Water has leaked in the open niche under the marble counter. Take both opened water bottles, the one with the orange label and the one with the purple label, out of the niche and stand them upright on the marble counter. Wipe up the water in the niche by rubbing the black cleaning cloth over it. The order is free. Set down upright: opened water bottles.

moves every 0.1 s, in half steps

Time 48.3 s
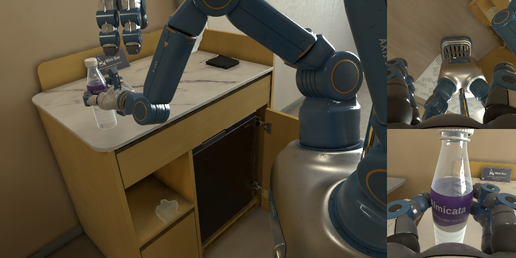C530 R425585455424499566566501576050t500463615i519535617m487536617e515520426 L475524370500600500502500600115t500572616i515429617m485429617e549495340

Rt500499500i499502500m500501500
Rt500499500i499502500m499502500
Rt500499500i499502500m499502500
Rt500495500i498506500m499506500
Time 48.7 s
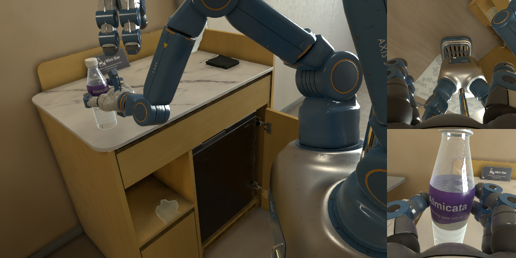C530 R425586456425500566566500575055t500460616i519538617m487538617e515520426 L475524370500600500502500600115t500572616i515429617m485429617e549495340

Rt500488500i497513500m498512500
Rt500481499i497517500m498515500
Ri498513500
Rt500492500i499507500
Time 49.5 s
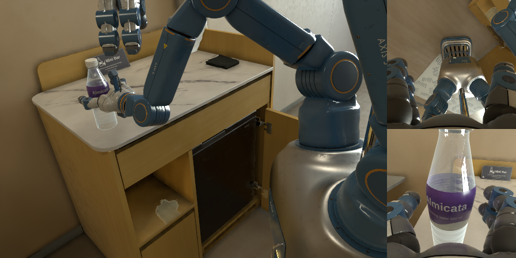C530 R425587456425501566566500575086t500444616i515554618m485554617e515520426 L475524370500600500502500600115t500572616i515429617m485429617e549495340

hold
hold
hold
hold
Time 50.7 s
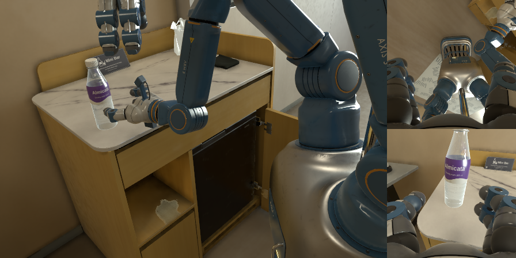C530 R448589434418510557557500582073t500451616i515547618m485547617e523512421 L475524370500600500502500600115t500572616i515429617m485429617e549495340

R571544425488478482500t500501500i500499500m499500500
R564558433488476482500
R555578449491478485500m500501500
R544596465496480489500
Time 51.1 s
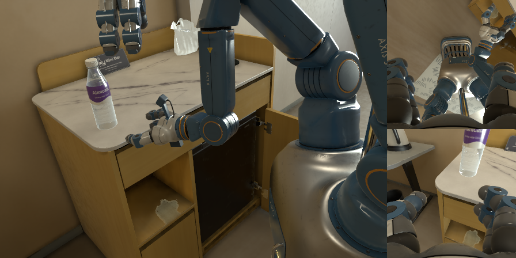C530 R461602422412523541542500591071t500453616i515546618m485546617e523512417 L475524370500600500502500600115t500572616i515429617m485429617e549495340

R531606482497482493500
R523610493497486494500
R517612503499488496500
R512612508500488498500e433618493
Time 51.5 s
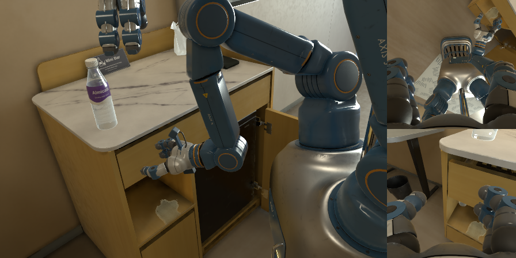C530 R464623421409527532533500594071t500453616i515546618m485546617e509531410 L475524370500600500502500600115t500572616i515429617m485429617e549495340

R510612510500486498500e442620503
R509610513500486498500e454620505
R507610515500486500500e467618488
R505612517500486498500e485620462
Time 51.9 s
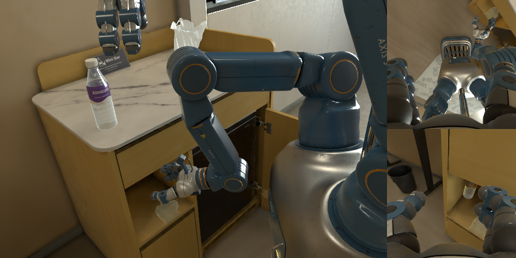C530 R466650424406528521522500598071t500453616i515546618m485546617e499557408 L475524370500600500502500600115t500572616i515429617m485429617e549495340

R504610520500486498500e501620441
R500608520500486498500e513624442
R498606523500486500500e516622468
R493602528500488500500
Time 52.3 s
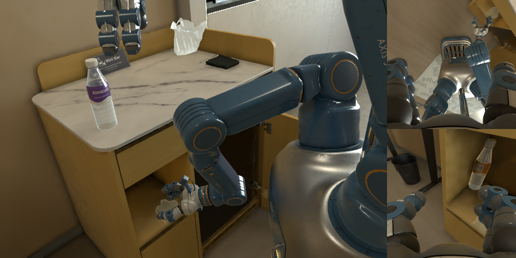C530 R465674429405528511511500599071t500453616i515546618m485546617e501584397 L474524370500600500502500600115t500572616i515429617m485429617e549495340

R475586539500490502500
R455562550501492504500
R438534557501496506500
R428514561502500508500
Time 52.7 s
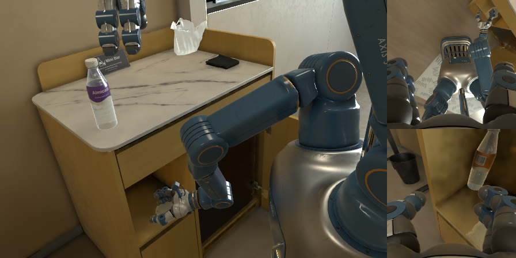C530 R453686440403524506506500600071t500453616i515546618m485546617e502599406 L475524370500600500502500600115t500572616i515429617m485429617e549495340

R426506561502500508500e502534544
R426504559502500508500e506540544
R428504559500502508500e509542549
R433502556500502508500e512544553
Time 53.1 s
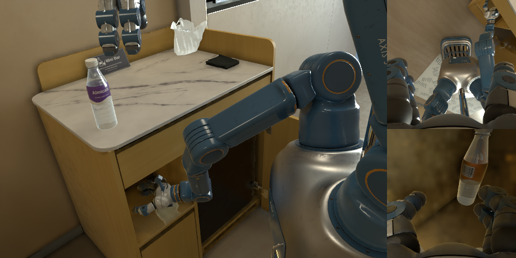C530 R437687453402518506506500600071t500453616i515546618m485546617e503606415 L475524370500600500502500600115t500572616i515429617m485429617e549495340

R451500542501500506500
R470498526501502504500
R486496513500502502500
hold
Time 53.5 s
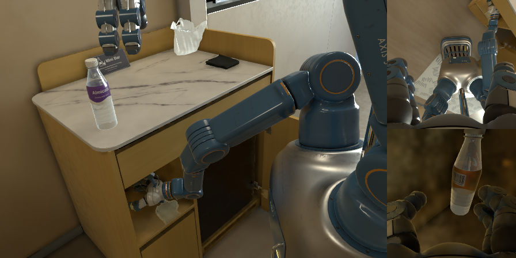C530 R430687458401516506506500600071t500453616i515546618m485546617e504610421 L475524370500600500502500600115t500572616i515429617m485429617e549495340

hold
hold
R493500507
R480502514
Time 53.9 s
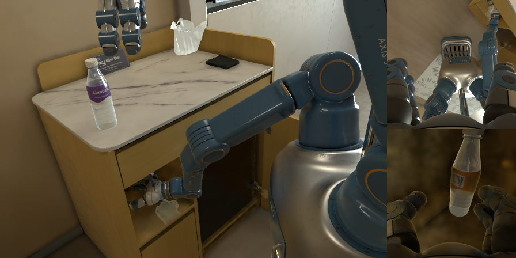C530 R429687460401516506506500600071t500453616i515546618m485546617e504610421 L475524370500600500502500600115t500572616i515429617m485429617e549495340

R470502522500500502500
R461502528
R463502528
R467500521
